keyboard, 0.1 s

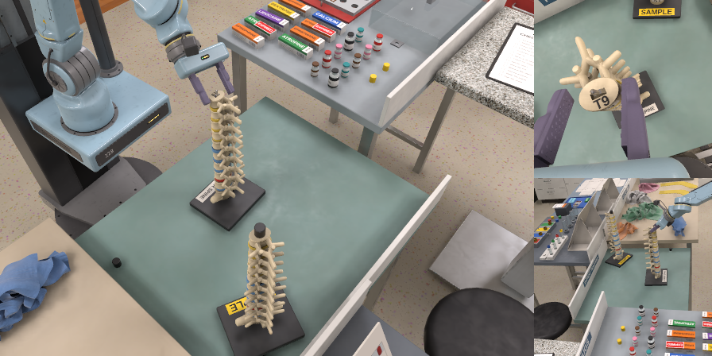R -104 621 697, 46 64 -62, -80 -1 -60, 46. Base. Camera 967, 2 78 62, 100 -2 0

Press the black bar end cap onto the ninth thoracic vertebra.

> a5 r5 w5 e1
